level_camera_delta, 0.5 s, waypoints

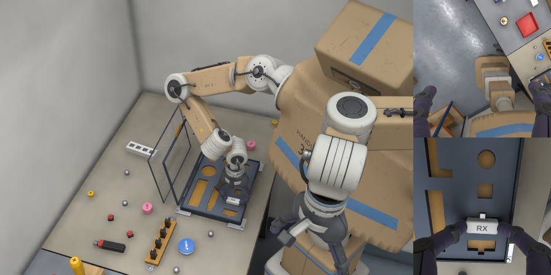R 77 1239 928, 0 100 0, 95 0 -31, 40, tips 0 -28 146, 0 28 146. L 165 694 401, -2 100 -1, -66 0 75, 126, tips 0 75 146, 0 -74 147. Base. Camera 1275, -1 71 70, 100 1 0

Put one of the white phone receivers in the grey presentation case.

R500504500500500500485t500516495i500478493 L501500500500500500500 B500500500
